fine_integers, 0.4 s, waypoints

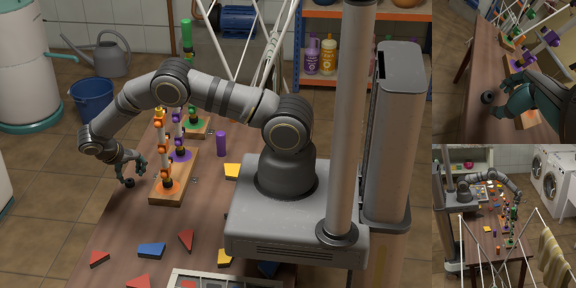R 502 -143 44, 4 -3 -100, -62 -79 0, 42, tips 13 12 104, 21 67 105, 5 67 106. Base. Camera -20 1079 1069, 18 -79 -58, -98 -19 -4
50191,-14284,4391,29536,-10176,737,4206,1275,1210,10429,2050,6678,10541,496,6674,10562,0,0,0

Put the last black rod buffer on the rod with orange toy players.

51113,-15280,1668,29602,-10042,856,4238,1268,1125,10502,1985,6753,10528,493,6680,10558,4,-18,-1
